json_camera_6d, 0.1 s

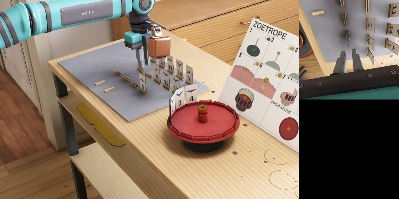R -19 -126 1707, 8 86 50, 80 -36 48, 16. Camera 888, -8 -86 -51
{"arm": {"position": [-0.019, -0.126, 1.707], "rotation": [-0.592, -0.360, 0.721, 0.802, -0.356, 0.481], "gripper": 0.016}}

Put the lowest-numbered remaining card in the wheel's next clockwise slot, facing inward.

{"arm": {"position": [-0.028, -0.111, 1.733], "rotation": [-0.537, -0.383, 0.751, 0.839, -0.330, 0.432], "gripper": 0.016}}
